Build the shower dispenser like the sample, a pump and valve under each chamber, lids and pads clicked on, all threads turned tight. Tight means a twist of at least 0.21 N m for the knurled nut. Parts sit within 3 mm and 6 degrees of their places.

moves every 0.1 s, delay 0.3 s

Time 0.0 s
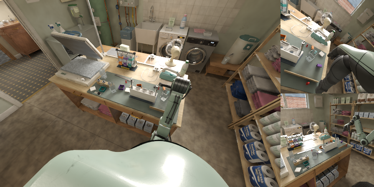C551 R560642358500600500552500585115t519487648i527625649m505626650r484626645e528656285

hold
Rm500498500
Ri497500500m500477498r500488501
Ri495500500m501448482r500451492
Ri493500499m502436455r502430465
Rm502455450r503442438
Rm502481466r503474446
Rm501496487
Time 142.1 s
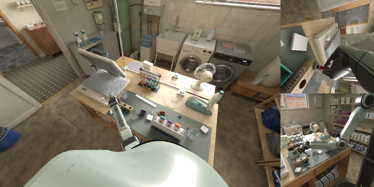C551 R442710398541570559413509549000t519543648i522567650m508554575r487551567e488659277

hold
R500500500500500500500
hold
hold
R500502500
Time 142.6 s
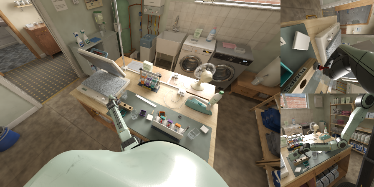C551 R442711398543567561414510549000t519543648i522567650m508554575r487551567e487660277

R501505500
R501505500501500499500
R500504500t506522492i503480492
R498502500500500500500
R497500501
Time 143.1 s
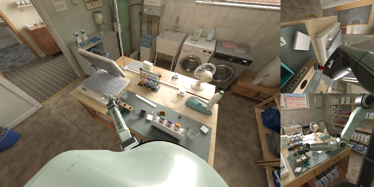C551 R442712398543567561414510549000t519543648i522567650m508554575r487551567e487660277

R497500502
R497500502500500501500
R500500500503500505500
R503500498505500509500
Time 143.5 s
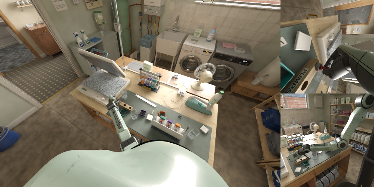C551 R442713399543566561414510549000t520543648i522567650m508554575r487551567e487659277

R504501497507500511500
R505502498508500512500
R506502497507500512500
R505502497505500510500
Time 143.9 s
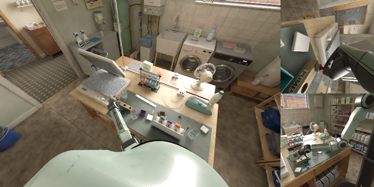C551 R442713398537567564413500550000t519544648i522567650m508554575r487551567e490661274

R504503498503500506500
R502504499
hold
hold
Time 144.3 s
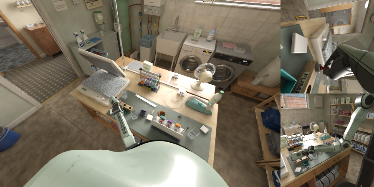C551 R443713398527566570415482549000t519544648i522567650m508554575r487551567e494663269

R501503500
hold
R501503500500500500500t508522492
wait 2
R501504500499500499500
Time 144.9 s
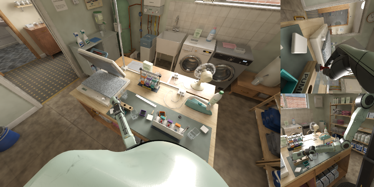C551 R443713398526566571415481549000t519544648i522567650m508554575r487551567e494663269

R500505500
R500505500499500499500
R501506501
hold
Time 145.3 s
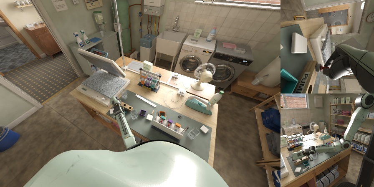C551 R443713398526565571415481549000t520544648i522567650m508554575r487551567e494664269

R501506500
hold
hold
R500507500
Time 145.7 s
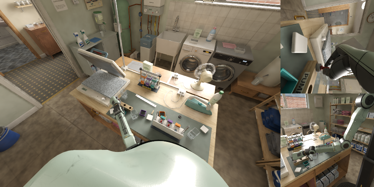C551 R443714398526565571415481549000t520544648i522567650m508554575r487551567e494663270

hold
R501508500
R501509500
hold
hold
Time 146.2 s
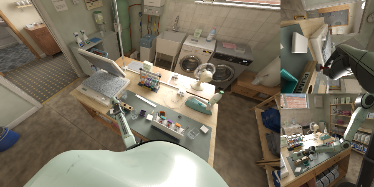C551 R443714398526565571415481549000t519544648i522567650m508554575r487551567e493663270

R501510501
R501511501498500499500
R501511500
R501511501
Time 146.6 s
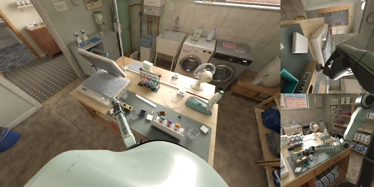C551 R443714398526565571415481549000t519544648i522567650m508554575r487551567e493663270

hold
hold
R501508500
hold
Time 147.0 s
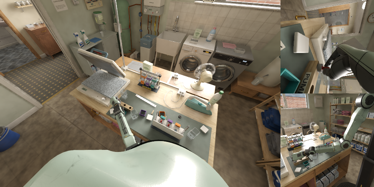C551 R443715399526565571415482549000t519544648i522567650m508554575r487551567e493663271

hold
R501508500
R501509500
R501511500
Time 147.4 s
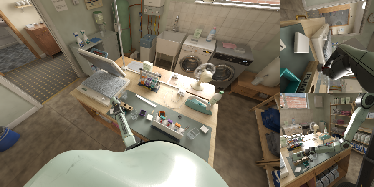C551 R443715398526566571415482549000t519544648i522567650m508554575r487551567e493663270

R501511501
R501510501
Rt510522492
hold
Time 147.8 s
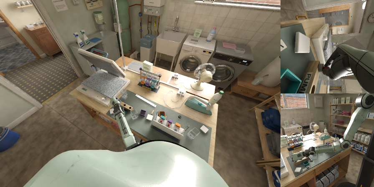C551 R443716399526565571415481549000t519544648i522567650m508554575r487551567e493663271

hold
R501508500
R501505500
R500503499
R500501499
R500501499
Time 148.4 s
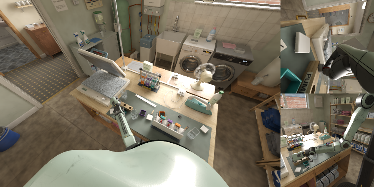C551 R443716398526565571415482549000t519544648i522567650m508554575r487551567e493663270

R500501499500500500500
R500502500
hold
R500502500t506517494i503485494
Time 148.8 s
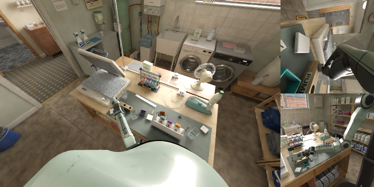C551 R443715398527566570415482549000t521544648i522567650m508554575r487551567e493663269

Rt502506498i501495498
R500501499t500499500i500501500
hold
Rt501499500
Rt501499500i500501500
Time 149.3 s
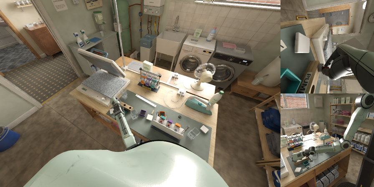C551 R443716397526566571415482549000t520543648i522568650m508554575r487551567e493663269

R501499500499500500500t501497500i500503500
R501494501495499500500t500493500i499508499m500498503r500499503
R502489502491498501500t499489500i498510499m500499505r500497507
R501490503486496502500t499489500i498511500m500499510r500497508
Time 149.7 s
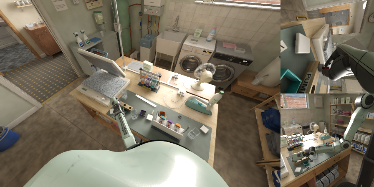C551 R443716397526566570415482549003t521541648i522570650m508554575r487551567e494663269

R501493504482495502500t499489500i498511500r500499507
R500495504481494502500t499491500i499509500m500500504r500500505
R500497504481495501500t500495500i500506500m500500503
R500498503485496501500m500500503r500500502
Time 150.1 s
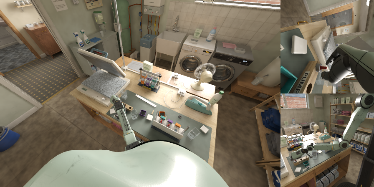C551 R444713398523577560413489547019t520529648i520582650m508552583r487548575e494662272

R500498502489497501500
R500499500493498501500m500500502
hold
R501500500m500500501
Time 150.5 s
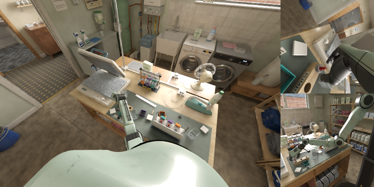C551 R443712398517590539409499542029t519523648i520590650m508552588r487549579e492656286

hold
hold
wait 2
R501494499t500501500i500499500
R501489498t500505500i500495500
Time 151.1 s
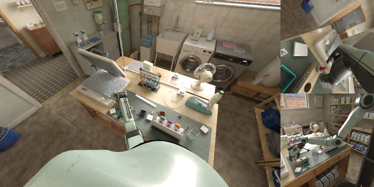C551 R443712398516591537409500541029t520523648i520590650m508552589r487549579e492656287

R501492499t500508500i500492500
Rt500510500i501490500
Rt500510500i501490500
Rt500503499i500495499
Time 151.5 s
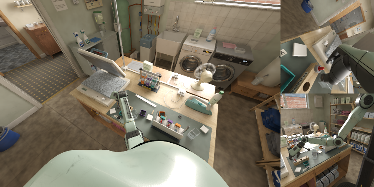C551 R444709398516591537409500541023t520527648i520585650m508552589r487549579e492656287

Rt500498500i499500500
Rt500499500i500498500
Rt500502501
Ri500498500
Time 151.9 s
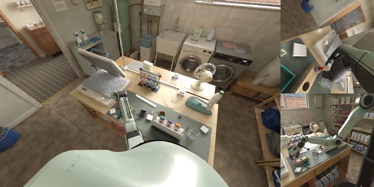C551 R444709398516591537409500541012t520534648i521577650m508552589r487549579e492656287

Rt500502500i500497500
Rt500509498i501490498m500500497r500500497
Rt499503500i500498500m500500501r500500501
Rt500503501i500498501m500500501r500500501
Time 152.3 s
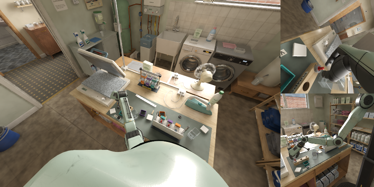C551 R444709398516591537409500541010t520535649i521575650m508552589r487549579e492656287

Rt500501501i500499501
Rt500504500i500496500
Rt500506500i501494500
hold
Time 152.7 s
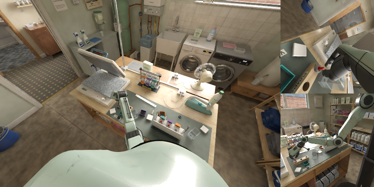C551 R444709398516591537409500541002t519540649i521570650m508552589r487549580e492656287

Rt500505500i501495500
Rt500505500
R499501500t500505498i500494498
R498502501t501512496i502487496m500500497r500500497
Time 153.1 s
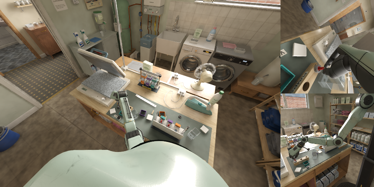C551 R444709398516591537409500541000t520546649i522565651m508552589r487549580e492656287

R498504501t501513495i502486495m500499496r500500496
R499505501t501505499i501495499m500500496
R500506501t501507498i501493498m500500496r500500497
R500508501m500500496r500500497
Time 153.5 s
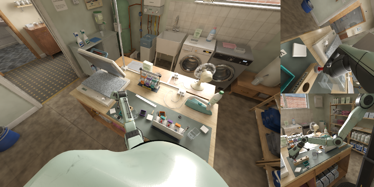C551 R443710398516591537409500541000t519548648i522562650m508552587r487549577e491656287

R500510501m500501498r500501498
R500512500
R500514500m500500501
R501516500r500500501
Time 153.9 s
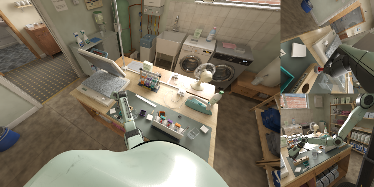C551 R442710399516591538409499541000t518548649i522562650m508552582r487549574e491655289

R501517499
R501516499
R502509499
R502502499
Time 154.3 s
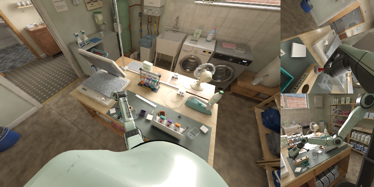C551 R442711400516591539409499542000t516548648i523561650m508552583r487549574e490655290

R502499500
R502496500
R501493499
R501492500t503506499i500497499m500500501
